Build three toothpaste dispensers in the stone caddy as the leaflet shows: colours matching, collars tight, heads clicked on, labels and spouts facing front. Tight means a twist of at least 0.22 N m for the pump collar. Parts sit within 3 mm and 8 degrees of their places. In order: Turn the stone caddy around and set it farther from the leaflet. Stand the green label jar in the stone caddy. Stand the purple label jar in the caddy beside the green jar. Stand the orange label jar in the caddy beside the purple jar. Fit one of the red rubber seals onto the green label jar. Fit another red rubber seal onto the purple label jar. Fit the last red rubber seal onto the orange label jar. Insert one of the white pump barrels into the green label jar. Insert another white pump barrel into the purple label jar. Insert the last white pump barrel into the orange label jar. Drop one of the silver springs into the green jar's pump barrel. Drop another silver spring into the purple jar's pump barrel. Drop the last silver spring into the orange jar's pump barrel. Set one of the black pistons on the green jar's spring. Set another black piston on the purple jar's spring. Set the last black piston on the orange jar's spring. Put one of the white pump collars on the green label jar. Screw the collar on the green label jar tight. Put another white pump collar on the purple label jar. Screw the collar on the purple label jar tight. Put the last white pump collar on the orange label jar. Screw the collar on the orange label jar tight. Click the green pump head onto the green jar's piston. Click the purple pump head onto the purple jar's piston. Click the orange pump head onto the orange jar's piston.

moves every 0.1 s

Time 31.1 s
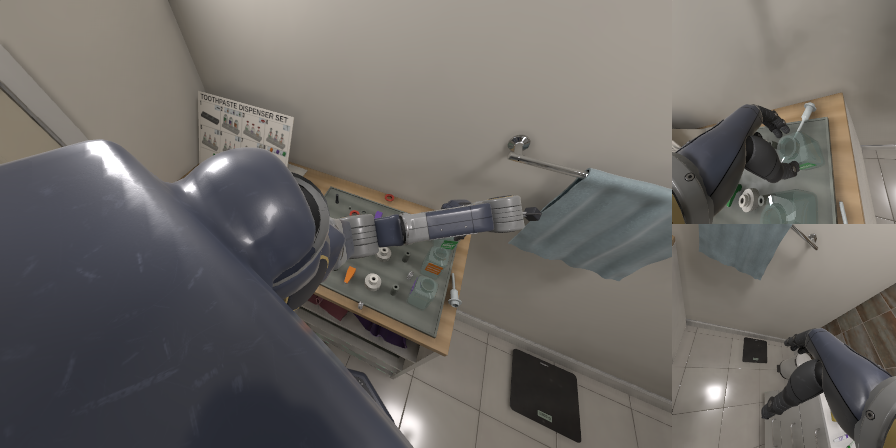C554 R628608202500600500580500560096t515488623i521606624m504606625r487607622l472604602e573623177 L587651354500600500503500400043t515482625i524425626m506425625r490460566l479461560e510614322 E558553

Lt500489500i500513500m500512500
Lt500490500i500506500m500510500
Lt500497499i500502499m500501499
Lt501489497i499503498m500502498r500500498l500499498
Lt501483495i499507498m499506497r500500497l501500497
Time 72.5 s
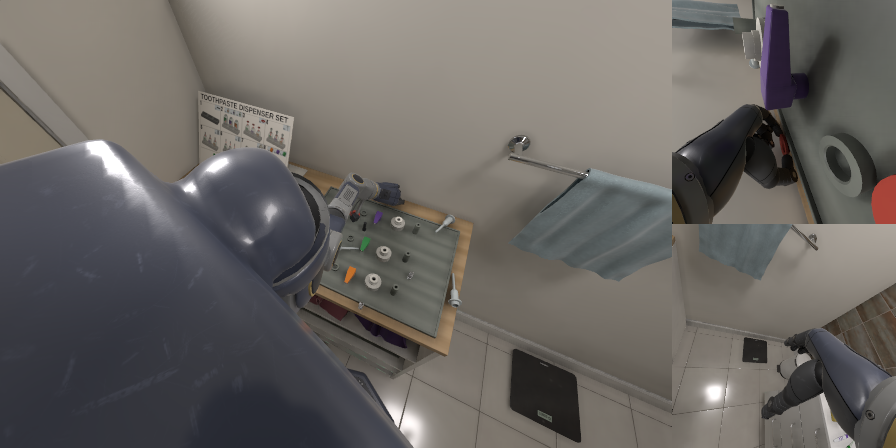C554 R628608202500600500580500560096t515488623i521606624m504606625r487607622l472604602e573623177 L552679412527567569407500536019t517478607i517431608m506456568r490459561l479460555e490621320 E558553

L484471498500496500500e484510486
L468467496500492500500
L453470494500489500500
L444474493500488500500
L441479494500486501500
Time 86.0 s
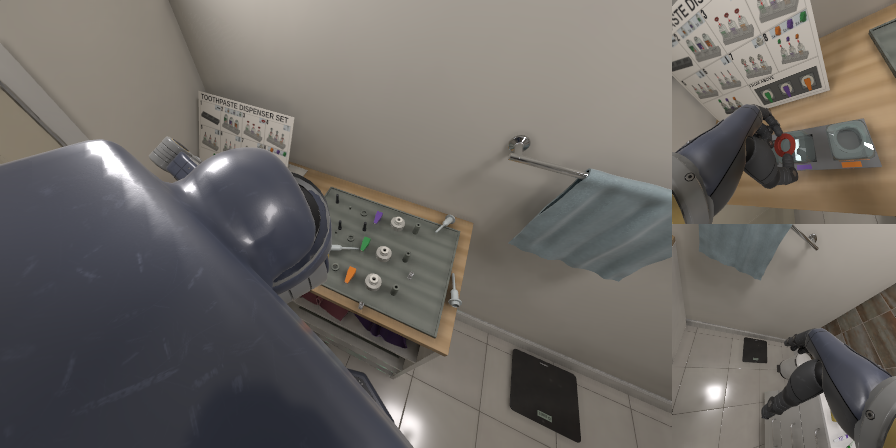C554 R628608202500600500580500560096t515488623i521606624m504606625r487607622l472604602e574623177 L412652386507598481489482402018t517477607i518432607m506455565r490458558l478459553e458615323 E558553

hold
hold
L499500499500500500500
hold
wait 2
L499500499
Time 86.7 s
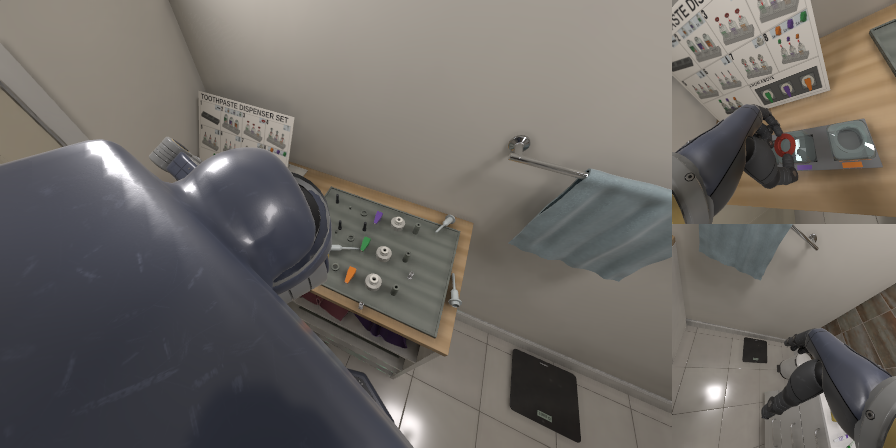C554 R628608202500600500580500560096t515488623i521606624m504606625r487607622l472604602e574623177 L412652386507598481489482402018t517477607i518432607m506455565r490458558l478459553e458615323 E558553

Li500503501
hold
hold
hold
L500502499t500498499i500501500
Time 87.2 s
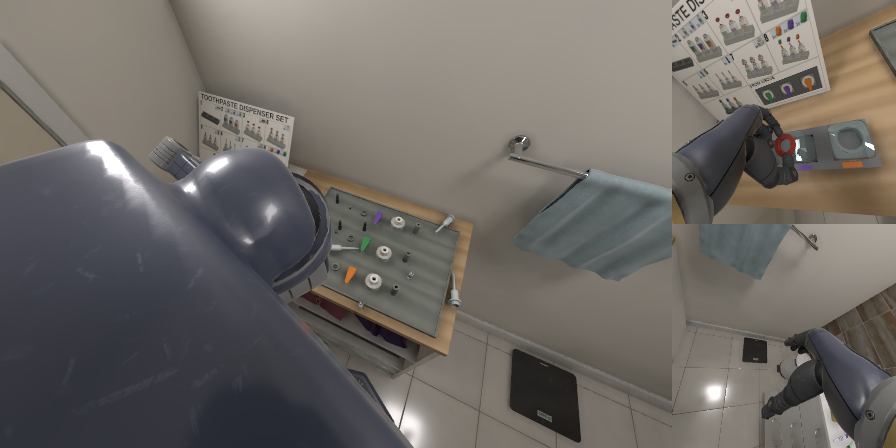C554 R628608202500600500580500560096t515488623i521606624m504606625r487607622l472604602e574623177 L412652386507598481489482402018t517477607i518432608m506455565r490458558l478459553e458615323 E558553

L500503498500499499500t500501500i500500499
Lt500502500i500498500
Lt500503500i500497501
Lt499504500i499495501
L501499498t498506500i498490501m500501503r500500502l500500502
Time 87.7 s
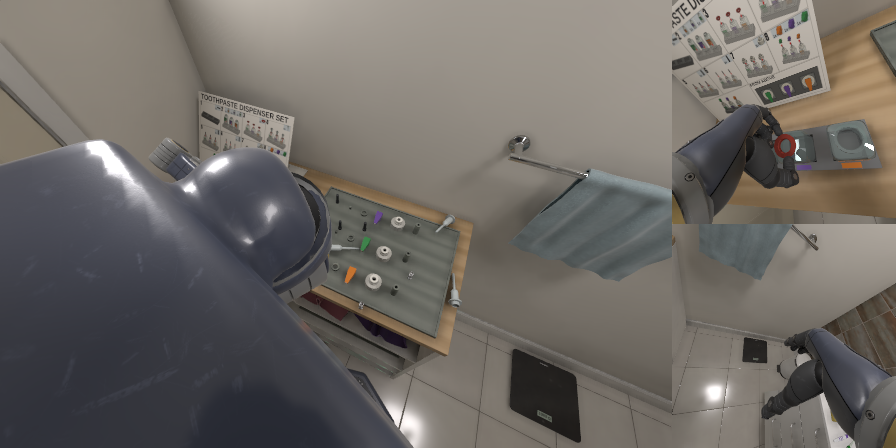C554 R628608202500600500580500560096t515488623i521606624m504606625r487607622l472604602e574623177 L412652386508598481489482402024t517481607i517430606m506455565r490458558l478459553e458615323 E558553

L506487496500502501500t499504500i498489502m500501505r500502503l501502503
L515476493501505501500m500500506r500501503l500501502
L532479484503510501500i500499500m500500505l500500502
L547491474505515501500m500500504r500500502l500500502
L554503470506518501500i500502500r500500502
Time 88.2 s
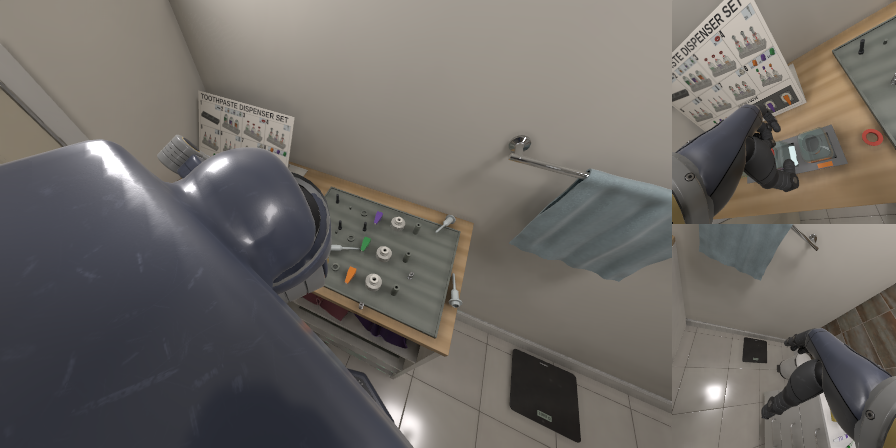C554 R628608202500600500580500560096t515488623i521606624m504606625r487607622l472604602e574623177 L429645378502599486472487405030t516484607i516421607m506456573r490459563l478460557e466621317 E558553

L554512470506520501500i500501500r500500502l500500502
L551522472506520500500r500500502
L546530474506520499500r500500502l500500501
L539539478506518498500
L531545483505516498500r500501501
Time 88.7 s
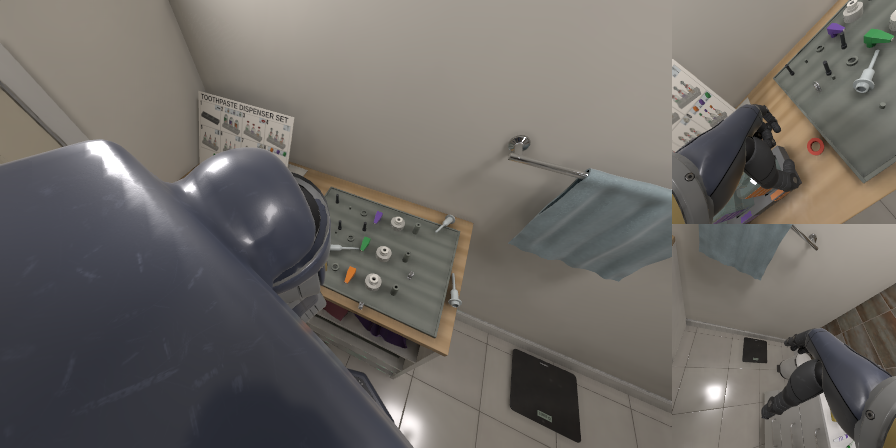C554 R628608202500600500580500560096t515488623i521606624m504606625r487607622l472604602e574623177 L454661365499600498440497420030t516484607i516422607m506456574r490459565l478460559e480632293 E558553

L519542489503511499500l501501501
L508534494502505499500
L502519498501502499500
L500506499
hold
hold
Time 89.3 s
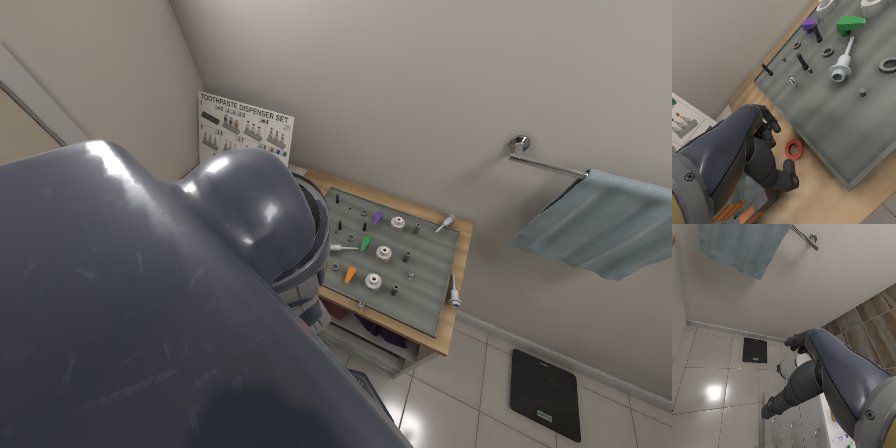C554 R628608202500600500580500560096t515488623i521606624m504606625r487607622l472604602e574623177 L458673363500600500434500425030t516484607i516422607m506456574r490460566l479461560e482633286 E558553

L499505499
L498511499
L499514499
L499515499
L499513499
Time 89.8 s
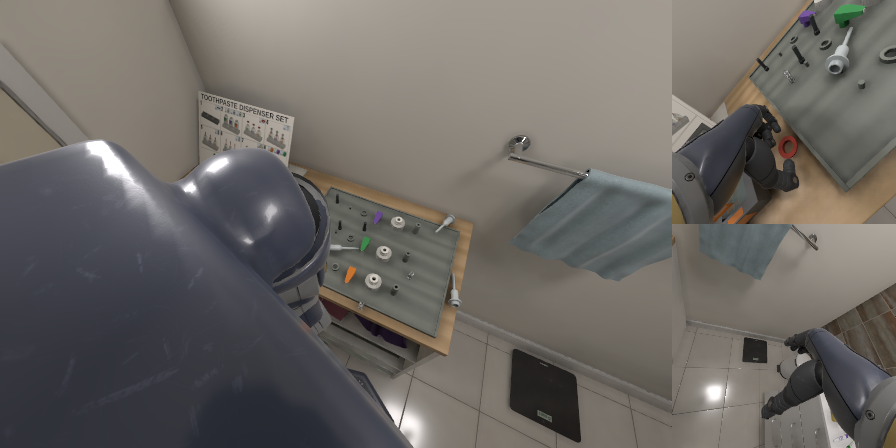C554 R628608202500600500580500560096t515488623i521606624m504606625r487607622l472604602e574623177 L458679363500600500434500425030t516484607i516422607m506456574r490460566l479461560e483634285 E558553

L499509499
L500505499
hold
hold
L499500500
Lt500498499i500504500
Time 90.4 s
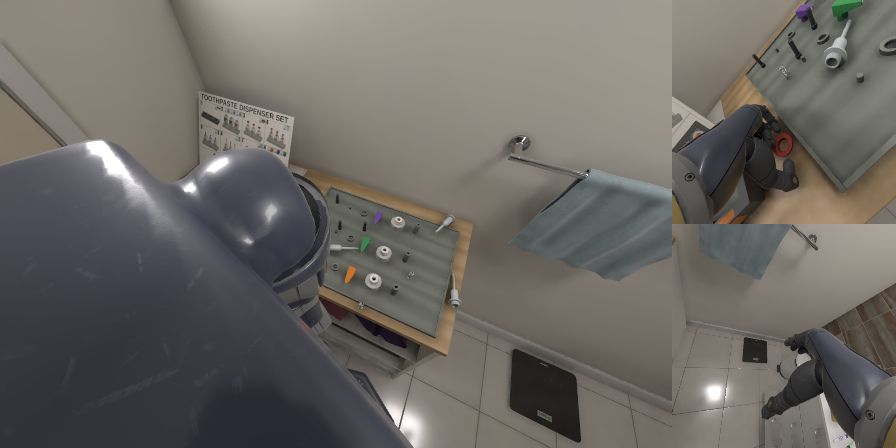C554 R628608202500600500580500560096t515488623i521606624m504606625r487607622l472604602e574623177 L458681363500600500434500425030t516484607i516422607m506456574r490460566l479461560e483634285 E558553

Lt500496499i500505500
Lt500495499i500505500
Lt501495500i501505500
Li501505500
Li501505500
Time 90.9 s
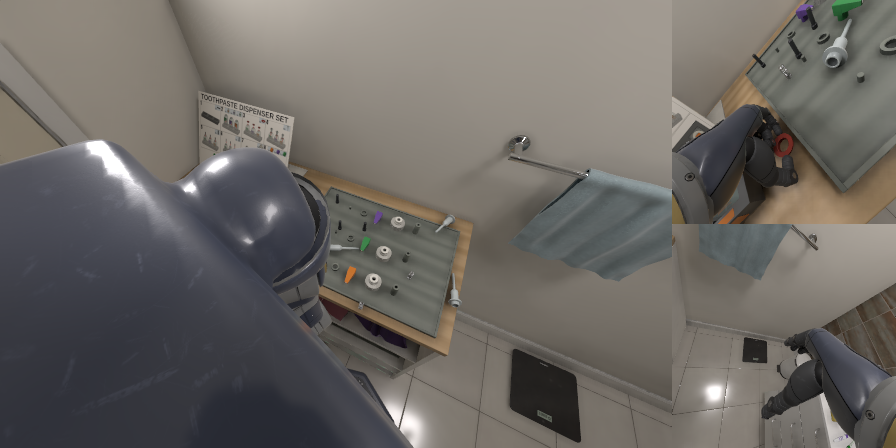C554 R628608202500600500580500560096t515488623i521606624m504606625r487607622l472604602e574623177 L457681363500600500434500425020t517478606i517430608m506456574r490460566l479461560e483634285 E558553

Lt500502500i500501500
Lt499500499i500502499m500500499r500500498l500500499
Lt499498499m500500497r500500497l500500497
Lt500496499i500503499r500500497l501500497
Lm500500497r500500497
